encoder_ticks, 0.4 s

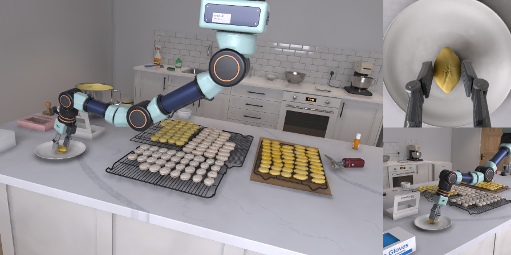R joints -89 48 52 -5 -79 14, 34 672 37, 9 34 -94, 97 -26 0, 40. Torso joints 319. Base. Camera -940 -146 562, 91 24 -32, 29 -95 9
1038,2593,2636,1992,1144,2205,40,319,0,0,2048

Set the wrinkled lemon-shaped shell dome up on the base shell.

1038,2591,2629,1993,1155,2206,38,319,0,0,2048
